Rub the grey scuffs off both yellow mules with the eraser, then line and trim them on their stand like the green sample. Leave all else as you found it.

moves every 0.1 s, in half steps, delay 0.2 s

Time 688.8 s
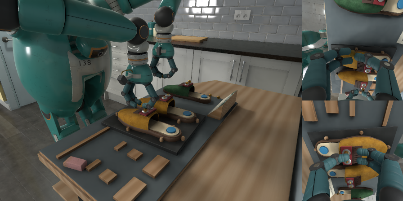C526 R490572389501600500416501554027t500478631i512522631m488522631e432498344 L513565441500600500584500446004t500512629i512489631m488494629e529470503

R463460411t500490502i500509506 L507496417
R454464400t500512499e418470465 L504504426
R454476400t500519499e420476471 L504508448
R458484407t500515498 L502510469
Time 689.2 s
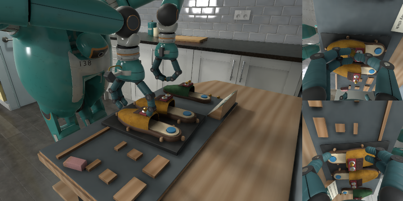C526 R482565371500600500416500555074t500446640i512537639m488537638e417493336 L515564424500600500584500446004t500512629i512489631m488494629e528472489

R465492420498500501500 L502510486
R472500437 L501506494
R480504455
R489508474
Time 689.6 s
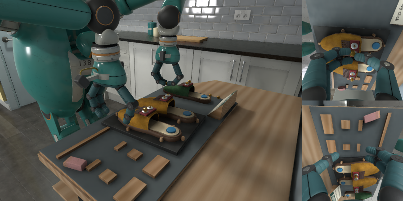C526 R474562353500600500416500555060t500460638i512538639m488538639e403491332 L515565419500600500584500446004t500512629i512489631m488494629e527473484

R496506488
R499504496
hold
hold
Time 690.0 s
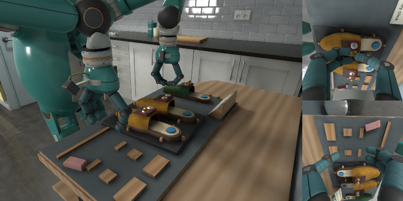C526 R472563349500600500416500555060t500461638i512538639m488538639e401491332 L515565419500600500584500446004t500512629i512489631m488494629e527473484

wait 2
L498504501
R500504503 L498506501
hold
R500502500
hold
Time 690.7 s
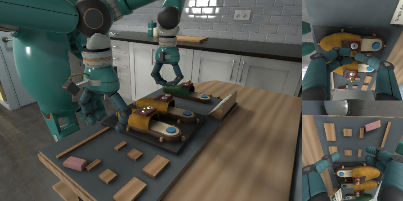C526 R472563349500600500416500555060t500461638i512538639m488538639e401491332 L515566419500600500584500446004t500512629i512489631m488494629e527474484

Lt500498499
L503510500
L508526497
L509534496
L505530497
L500522497
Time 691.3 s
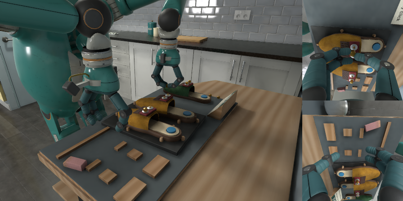C526 R472563349500600500416500555060t500461638i512538639m488538639e401491332 L516569419500600500584500446004t500512629i512489631m488494629e528477483

L500514500
L500510500
L500508500
L500506500
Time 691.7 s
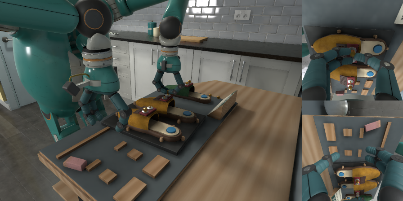C526 R472563349500600500416500555060t500461638i512538639m488538639e401491332 L517573419500600500584500446004t500512629i512489631m488494629e528479482

hold
hold
hold
Lt500499500i500503498
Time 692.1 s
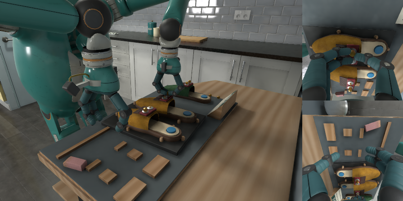C526 R472563349500600500416500555060t500461638i512538639m488538639e401491332 L517574419500600500584500446004t500512629i512489631m488494629e528479482

Lt500499500i500501500
Lt500501500i500499500m500498500
Lt500503500i500497500m500497500
Lt500504499i500496499m500495500
hold
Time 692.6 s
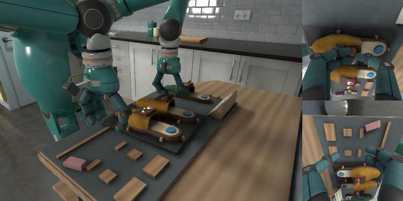C526 R472563349500600500416500555060t500461638i512538639m488538639e401491332 L517574419500600500584500446005t500513630i512488632m488493629e528479482

Lt500502500i500498500m500495501
Lm500496501
hold
Li500501500m500498501
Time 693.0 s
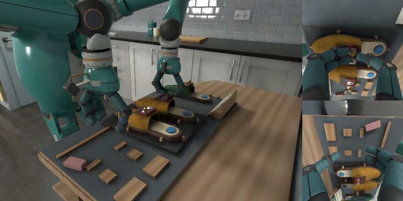C526 R472563349500600500416500555060t500461638i512538639m488538639e401491332 L517574419500600500584500446013t500516629i512484631m488488629e528479482

hold
hold
L500490500m500499500
L498480501
L493480507
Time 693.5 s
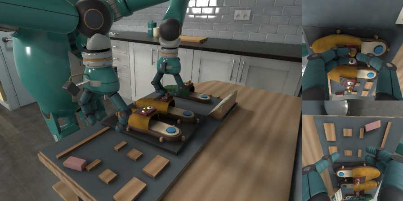C526 R472563349500600500416500555060t500461638i512538639m488538639e401491332 L517574419500600500584500446014t500517630i512485631m488486630e528479482

L486488515
L484496516
L488502514
L494506509
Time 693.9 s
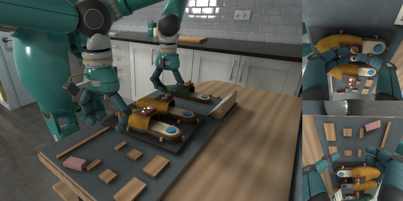C526 R472563349500600500416500555060t500461638i512538639m488538639e401491332 L515571421500600500584500446014t500517630i512485631m488485630e528476484

L498508504
L500514500e498502494
L500518500
L498520501t500500501
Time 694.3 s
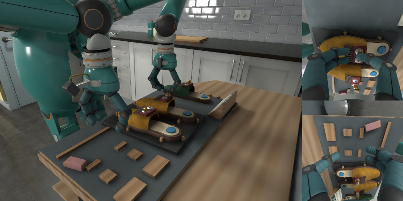C526 R472563349500600500416500555060t500461638i512538639m488538639e401491332 L513572422500600500584500446014t500517629i512485631m488485630e528476484

L498524501
L497526502
L495528503t500503505
Lt500505507
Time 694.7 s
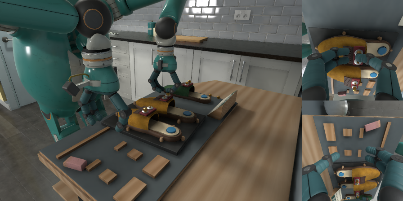C526 R472564349500600500416500555060t500461638i512538639m488538639e401491332 L514574422501600499584498446011t500513625i512485631m488485630e528477484

Lt500506509
Lt500507511
Lt500508511
L493520505503502505500t500509512
L496502508503504505500t500510513
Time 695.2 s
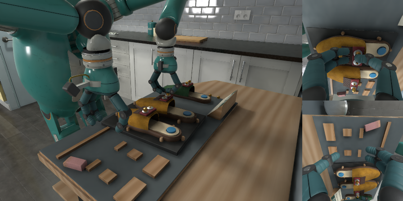C526 R472564350500600500416500555060t500461638i512538639m488538639e401491332 L514574422502600498584498446010t500512624i512485631m488485630e528477484

L504482512504508502500t500510512
L529460524503512500500t500509510
L556444537501512502500t500507505
L576452551501514502500t500498497
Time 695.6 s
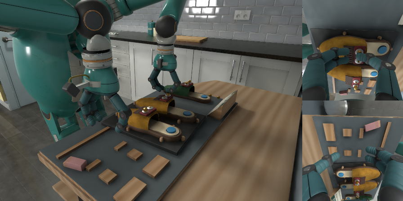C526 R472564349500600500416500555060t500461638i512538639m488538639e401491332 L515571423501600500582499442017t500520635i512485631m488485630e529475488

L589474562500516500500t500494493
L596498566500516500500e508508570
L596516566500516500500t500496496e506514557
L594528563500518500500t500498498
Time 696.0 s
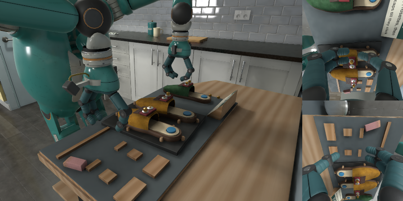C526 R472563349500600500416500555060t500461638i512538639m488538639e401491332 L532562435500600499575500434017t500519633i512485631m488485630e530474505

L592536564500518500500
L589550562502516499500
L582558557502516499500
L572564549500514500500
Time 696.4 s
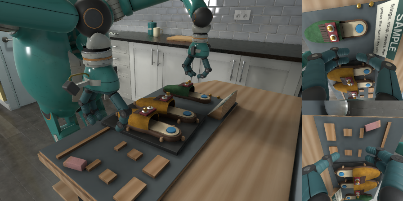C526 R472563349500600500416500555060t500461638i512538639m488538639e401491332 L553569450499600500566500425014t500516630i512485631m488485630e532481514

L559564541499514498500
L540556528499512498500
L526548519500508500500
L514534510
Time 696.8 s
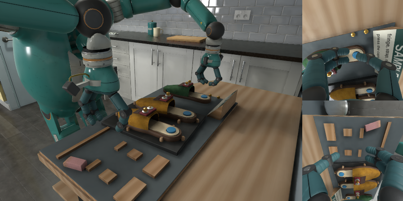C526 R472563349500600500416500555060t500461638i512538639m488538639e401491332 L568582460500600500557500418014t500516630i512485631m488485630e534490516

L508520504500502497500
L503508500
L500504500500500500500
hold
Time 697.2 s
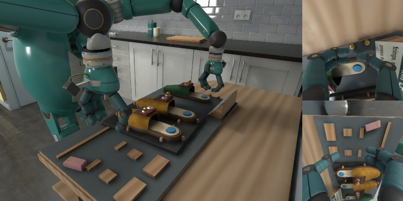C526 R472563349500600500416500555060t500461638i512538639m488538639e401491332 L571589462500600500555500416014t500516630i512485631m488485630e534493515

hold
L501512504500508500500t500502500i500498500m500498500
L500524507500514500500
L500528507500510500500e503510493
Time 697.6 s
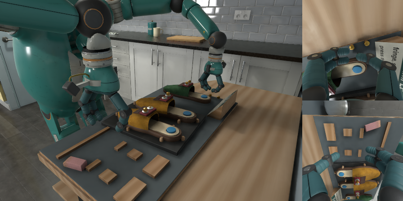C526 R472563349500600500416500555060t500461638i512538639m488538639e401491332 L571589462500600500554500416014t500516630i512485631m488485630e534494515

L500526503500504500500
L500522500
L500516500
L500508500
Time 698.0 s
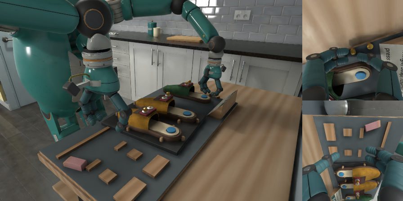C526 R472564349500600500416500555060t500461638i512538639m488538639e401491332 L571595464500600500549500413017t500518630i512483631m488483630e535497514

hold
hold
Lt500494500i500505500m500505500
L499500498
Li500505500
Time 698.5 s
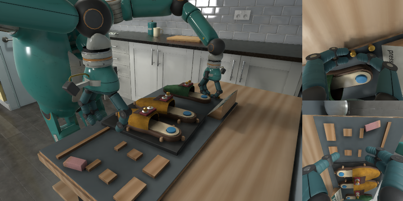C526 R472563349500600500416500555060t500461638i512538639m488538639e401491332 L571596464500600500549500413017t500518629i512483631m488483630e535497514

Lt500496500i500505500m500505500
Lt500502500i500501500m500505500
Lm500505500
Lm500505500
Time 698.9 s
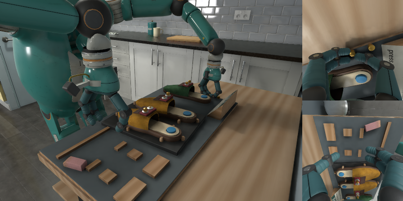C526 R472563349500600500416500555060t500461638i512538639m488538639e401491332 L571596463500600500549500413007t500512630i512488631m488489631e535497514

Lt500499500m500500499
Lt500497499i500503499m500500499
Lt500495498i500504498m500501499
hold
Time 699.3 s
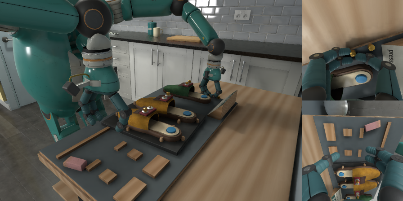C526 R472563349500600500416500555060t500461638i512538639m488538639e401491332 L571596463500600500549500413007t500514630i512488631m488493630e535497514

hold
L502496499
L500490500i500504499
L498474497500496500500
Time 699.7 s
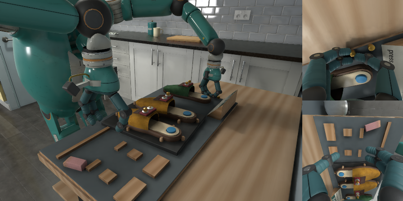C526 R472563349500600500416500555060t500461638i512538639m488538639e401491332 L571596463500600500549500413004t500512629i512489631m488494629e535497514

L493458493500492500500
L477436482500488500500
L461422469500486500500
L440422454501484502500
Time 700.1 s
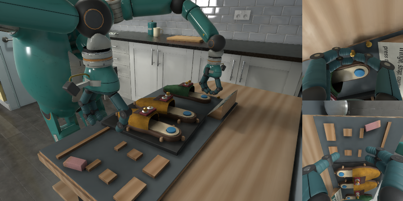C526 R472563349500600500416500555060t500461638i512538639m488538639e401491332 L570589462500600500552500415004t500512629i512489631m488494629e534491516

L425430443501482502500
L415444433500482500500e492456469
L410456429501482502500e493460456
L408466426501480502500t500497499i500505497m500501500
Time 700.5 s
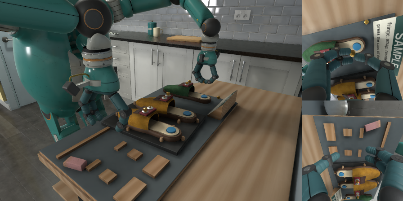C526 R472563349500600500416500555060t500461638i512538639m488538639e401491332 L555572451500600500563500422003t500512629i512489631m488494629e532481513

L408476426501480502500
L407482424500480500500
L407488424500480500500
L414496428500482500500e483488421
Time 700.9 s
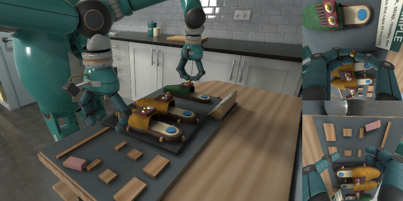C526 R472563349500600500416500555060t500461638i512538639m488538639e401491332 L535565434500600500574500432003t500512629i512489631m488495629e531475499

L424500434500486503500e479490426
L440502447500488503500e481498440
L457504460500490500500
L473506475500494500500
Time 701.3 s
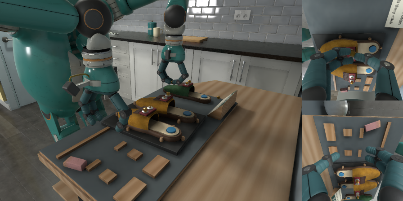C526 R472563349500600500416500555060t500461638i512538639m488538639e401491332 L517565419500600500581500442003t500512629i512489631m488495629e526473483

L486502483
L494500492498498501500
hold
hold
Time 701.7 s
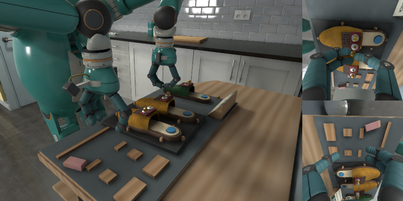C526 R472564349500600500416500555060t500461638i512538639m488538639e401491332 L512565414500600500584500445003t500512629i512489631m488495629e525474478

hold
hold
L506520498
L509536496
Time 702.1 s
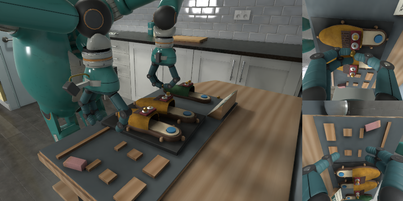C526 R472563349500600500416500555060t500461638i512538639m488538639e401491332 L512565414500600500584500446003t500512629i512489631m488495629e525474479

L507536495
L503524498
L500516500
L500510500
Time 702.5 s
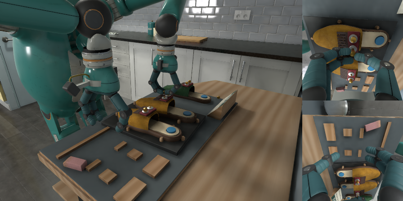C526 R472564349500600500416500555060t500461638i512538639m488538639e401491332 L513572413499600500584500446003t500512629i512489631m488495629e526478477

L500508500
L500506500
hold
hold
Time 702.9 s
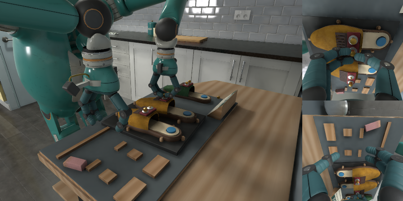C526 R472563349500600500416500555060t500461638i512538639m488538639e401491332 L513574413500600500584500446003t500512629i512489631m488495629e526479476

hold
hold
hold
hold
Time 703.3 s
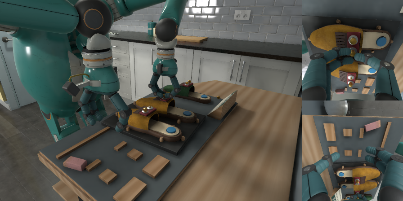C526 R472563349500600500416500555060t500461638i512538639m488538639e401491332 L513574413500600500584500446003t500512629i512489631m488495629e526479476

hold
Lt500499500i500503499
Lt500499500i500501500
Lt500502500i500498500m500498500
Lt500503500i500497500m500497500
Lt500504499i500496499m500495500
Lt500504499
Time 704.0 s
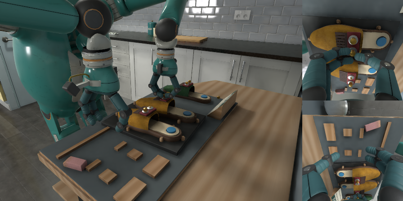C526 R472563349500600500416500555060t500461638i512538639m488538639e401491332 L513574413500600500584500446006t500514630i512487631m488494629e526479476

L500498500t500501500i500499500m500493501
hold
L500500500m500495501
hold
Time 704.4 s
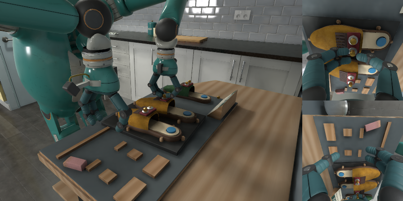C526 R472563349500600500416500555060t500461638i512538639m488538639e401491332 L513574413500600500584500446013t500516629i512485631m488488630e526479476

hold
hold
L500490500
L498480501
L493480507
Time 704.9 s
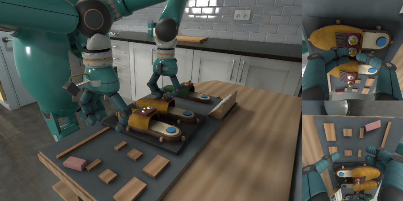C526 R472564349500600500416500555060t500461638i512538639m488538639e401491332 L513574413500600500584500446014t500516630i512485631m488485631e526479476

L488486514
L489496515
L489504513
L493508507
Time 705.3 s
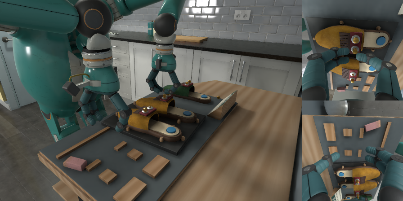C526 R472563349500600500416500555060t500461638i512538639m488538639e401491332 L511570415500600500584500446014t500516630i512485631m488485631e526476479

L497508502
L500512500
L500516500
L500518500
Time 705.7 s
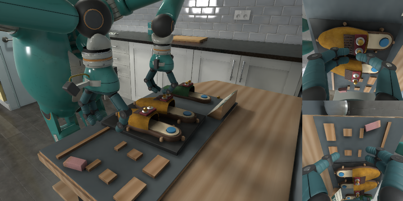C526 R472564349500600500416500555060t500461638i512538639m488538639e401491332 L510572416500600500584500446014t500516630i512485631m488485631e526477479

L498522501
L497524502t500503503
L497526502t500503505
L495524503t500504506
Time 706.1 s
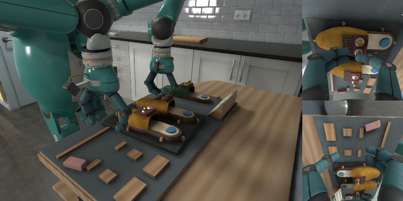C526 R472564350500600500416500555060t500461638i512538639m488538639e401491332 L511574416500600499584499446011t500513625i512485631m488485631e526478478

Lt500505508
Lt500506509
Lt500507510
L495518506504502502500t500508511
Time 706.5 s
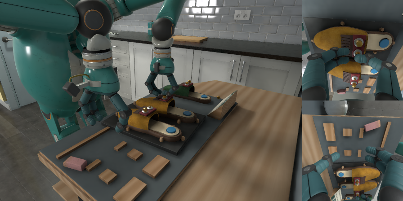C526 R472564350500600500416500555060t500461638i512538639m488538639e401491332 L511574416501600498584498446011t500513624i512485631m488485631e526478478

L499498508504510502500t500509512
L510476515504518502500t500509512
L541456530501526502500t500509509
L570442543500534500500t500504503e513474570
L591456558500540500500t500496495e513484580
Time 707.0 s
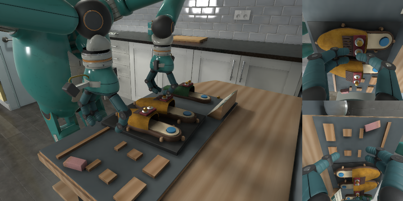C526 R472564349500600500416500555060t500461638i512538639m488538639e401491332 L512570418500600500578500438018t500520635i512485631m488485631e528476484

L604478566501542502500t500494493e515504583
L610496569500544500500e513516577
L612514570500544500500e514526564
L609524567500544500500t500499499e511530553
